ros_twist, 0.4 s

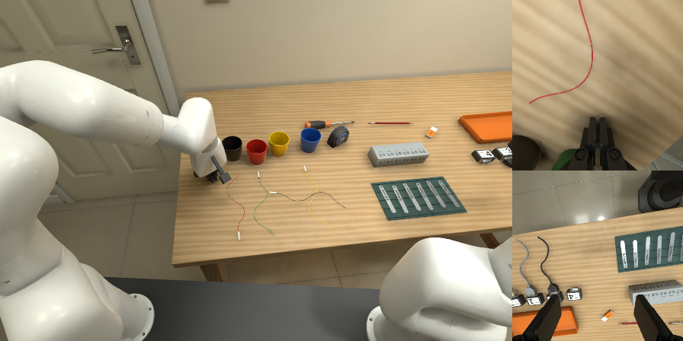R 445 -674 222, 0 0 -100, 0 100 0, 89. L 468 168 25, 0 0 -100, -65 76 0, 5. Camera -27 3 699, 61 3 -79, 4 -100 0

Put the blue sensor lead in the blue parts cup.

right_twist: {linear: {x: 0.000, y: 0.000, z: 0.000}, angular: {x: 0.00, y: 0.00, z: 0.00}}
right_gripper: {position: 0.089}
left_twist: {linear: {x: 0.000, y: 0.000, z: 0.070}, angular: {x: 0.00, y: 0.00, z: 0.00}}
left_gripper: {position: 0.001}
